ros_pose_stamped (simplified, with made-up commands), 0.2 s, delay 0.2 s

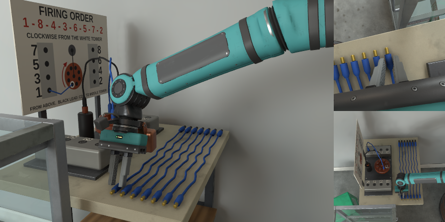R 725 -225 823, 11 34 -93, 96 -30 0, 18. Camera 571 387 1142, 5 -97 -22, -100 -5 0
pose: {position: {x: 0.7247, y: -0.2251, z: 0.8232}, orientation: {x: -0.791, y: -0.584, z: -0.148, w: 0.108}}
gripper: {position: 0.0183}

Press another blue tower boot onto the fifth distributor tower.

pose: {position: {x: 0.7251, y: -0.2255, z: 0.8179}, orientation: {x: -0.791, y: -0.584, z: -0.148, w: 0.107}}
